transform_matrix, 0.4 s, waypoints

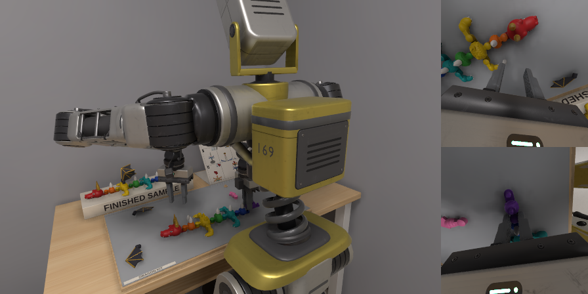R 283 -126 44, 0 0 -100, -99 11 0, 16. L 365 115 104, 0 0 -100, 71 71 0, 38. Base. Camera -405 377 516, 83 -48 -27, -51 -86 -4
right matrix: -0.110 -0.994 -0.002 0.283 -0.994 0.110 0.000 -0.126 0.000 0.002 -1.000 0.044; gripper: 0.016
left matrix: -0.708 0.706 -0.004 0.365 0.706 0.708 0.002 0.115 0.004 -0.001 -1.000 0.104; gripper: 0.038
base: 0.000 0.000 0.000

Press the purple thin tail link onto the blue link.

right matrix: -0.110 -0.994 -0.004 0.283 -0.994 0.110 0.008 -0.126 -0.008 0.005 -1.000 0.032; gripper: 0.000
